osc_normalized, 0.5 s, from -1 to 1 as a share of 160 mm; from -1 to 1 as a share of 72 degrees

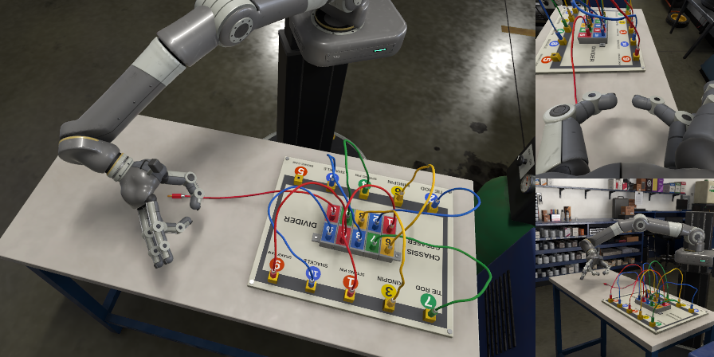R 512 -473 119, 46 69 -56, 84 -54 1, 22, tips 0 -24 158, 30 124 157, 0 22 160, -30 124 157. Base. Camera 986 -405 919, -55 12 -83, 22 98 0

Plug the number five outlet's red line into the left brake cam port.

[-0.430, -0.173, -0.057, -0.471, 0.229, 0.086, 0.71, 0.000, 0.000, 0.000, 0.000, 0.000, 0.000, 0.000, 0.000, 0.000, 0.000, 0.000, 0.000, 0.000, 0.000, 0.000]
